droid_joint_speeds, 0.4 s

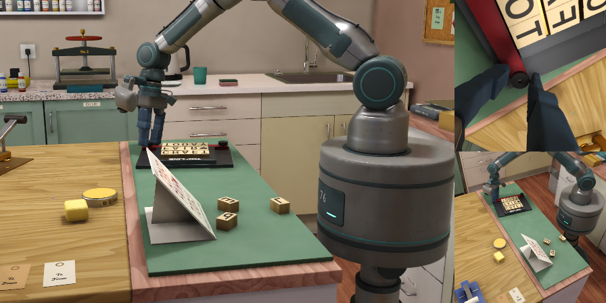R joints 38 47 83 15 49 4, 577 -362 47, 16 12 -98, 77 61 20, 34. Torso joints 221. Base. Camera 817 1267 429, -28 -93 -24, -96 29 0

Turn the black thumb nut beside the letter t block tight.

[-0.03, 0.17, -0.34, -0.23, 0.58, -1.98, 0.62, 0.000, 0.000, 0.000, 0.000]
